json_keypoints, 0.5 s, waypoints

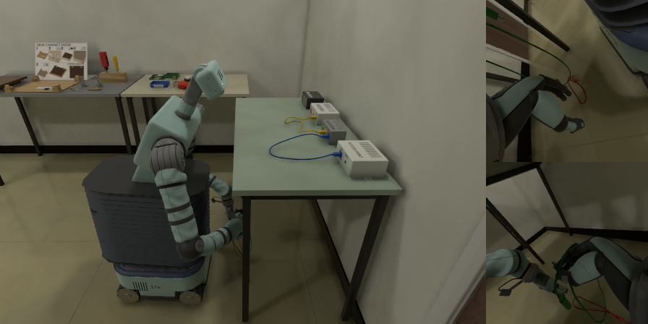R 385 43 427, -50 78 -38, 87 48 -14, 7, tips 12 28 104, 20 48 105, 6 48 106. L 339 176 239, 6 21 -97, -39 90 18, 47, tips 13 -9 104, 20 -69 105, 5 -70 105. Base. Camera 453 -1041 1343, -3 87 -50, 100 4 0
{"right": {"points": [444.4, -51.4, 471.9, 373.1, 36.1, 428.8, 396.8, 49.2, 424.9], "thumb": [12.0, 28.2, 104.5], "index": [20.2, 48.1, 105.1], "middle": [5.7, 48.2, 105.8]}, "left": {"points": [332.5, 150.4, 356.1, 326.3, 206.6, 245.1, 352.6, 145.8, 233.2], "thumb": [12.7, -9.5, 104.2], "index": [20.1, -69.1, 104.9], "middle": [5.3, -69.7, 105.0]}, "base": [0.0, 0.0, 0.000]}

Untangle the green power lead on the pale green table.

{"right": {"points": [444.2, -52.5, 476.6, 376.6, 37.7, 434.1, 394.0, 47.1, 431.3], "thumb": [14.1, 40.3, 100.6], "index": [19.1, 43.0, 103.3], "middle": [4.5, 42.1, 102.3]}, "left": {"points": [346.5, 140.9, 353.6, 336.8, 192.6, 242.1, 359.5, 143.0, 231.1], "thumb": [12.8, -17.3, 104.3], "index": [20.1, -62.6, 105.0], "middle": [5.2, -63.7, 105.1]}, "base": [0.2, 0.0, 0.000]}
